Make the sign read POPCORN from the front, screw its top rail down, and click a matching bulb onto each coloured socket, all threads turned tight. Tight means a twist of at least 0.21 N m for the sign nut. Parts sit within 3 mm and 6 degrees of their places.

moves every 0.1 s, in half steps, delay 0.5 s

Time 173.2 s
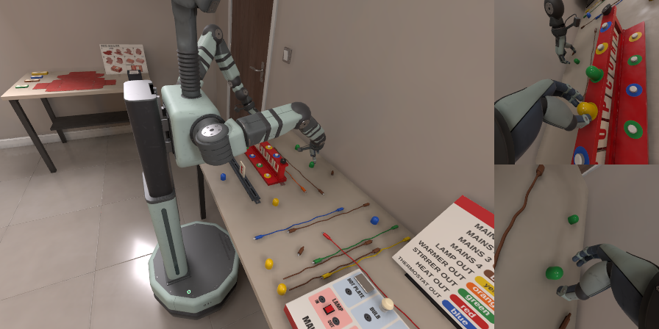C537 R600667491528596496510501599053t513506604i520572605m505572605r492534555e547579425 L522647527501600499404501528024t512479605i520441605m505444605r492467556e463539535

L497500497i500503500
Lt501492498i499502499m500505499r500500499
Lt501486497i499505498m500508498r500500497
Lt501483495i499507497m499509497
Lt501488497i499506498m499507498
Lt501487496i499506498m499508497r500500498
Lt501489497m500507497r500500498
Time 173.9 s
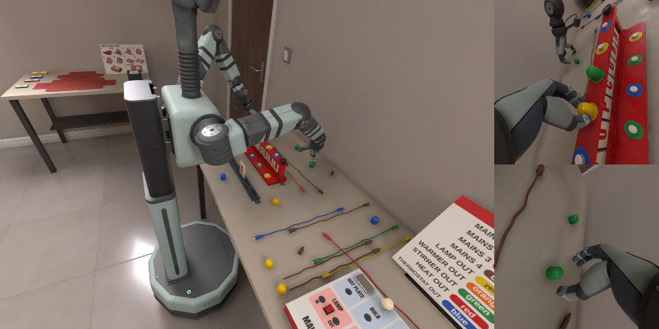C537 R600667491528596496510501599053t513506604i520572605m505572605r492534555e547579425 L523647526501600499404501528020t513479605i520447606m505446605r492467556e463539535

Lr500500498
Lr500500498
L497496499
Lr500500498
Lt501488497r500499498
Lt501486496i499507498m500508497
L498496496t501484496m500509497
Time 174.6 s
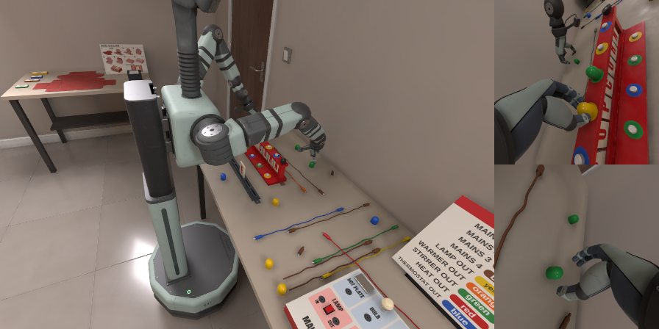C537 R600667491528596496510501599053t513506604i520572605m505572605r492534555e547579425 L523647527501600499404501528018t512478604i520447605m505448605r492466550e463539535

Li499508497m500510496r500499499
R497502497t500504500i500496500m500497500 L498498496t501492498i499504499m500505498
R497510497t500505500i500495500m500495500 L498500496t500501500i499500500m500500499r500501500
R495520498t500505500i500495500m500495500 L498502496i500499500m500499500r500501501
R497528499t500505500i500495500m500495500 Lt500501500i500499500
R497530499502502499500t500504500i500495500m500495500 Li500499500m500499500
R497524499t500504500i500495500m500495500 Lt500501500i500498500m500498500
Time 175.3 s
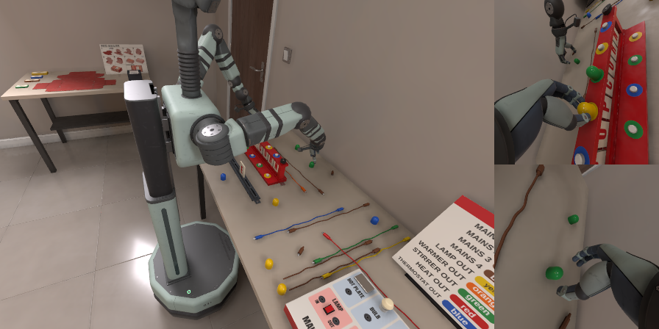C537 R600668491528596496510501599052t513507604i520571605m505571605r492534555e547579425 L523647527501600499404501528018t513477604i520447605m506448605r492465548e463538535

R497516497t500504500i500495500m500495500 L497488499t500505500i500495500m500494500
Rt500504500i500495500m500495500 L497466499t500509500i500491500m499488500r500500503
Rt499504500i500495500m500495500 L506452500502500499500t500511500i500489500m500486500r500501505
Rt499504500i500495500m500495500 L522454500504504498500t500511500i500488500m500487500
